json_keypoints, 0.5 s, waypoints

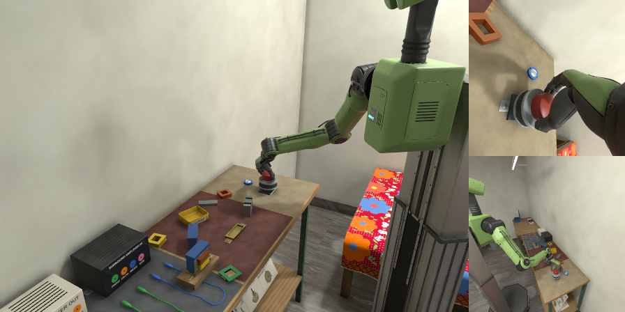R 320 -547 85, -39 -16 -91, 43 -90 -3, 65, tips 15 7 124, 24 87 126, 7 87 126, -10 40 66. Camera 623 892 816, -9 -91 -40, -99 11 -1
{"arm": {"points": [367.1, -528.1, 193.6, 301.9, -508.8, 86.0, 338.4, -585.6, 83.7], "thumb": [15.4, 7.0, 124.1], "index": [23.5, 87.0, 125.7], "middle": [6.7, 87.0, 125.8], "ring": [-10.0, 40.4, 65.9]}}

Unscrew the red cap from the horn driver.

{"arm": {"points": [368.9, -575.5, 191.7, 335.6, -511.4, 86.8, 302.3, -590.0, 84.1], "thumb": [15.4, 7.3, 124.1], "index": [23.5, 87.1, 125.7], "middle": [6.7, 87.2, 125.8], "ring": [-10.0, 40.6, 65.1]}}
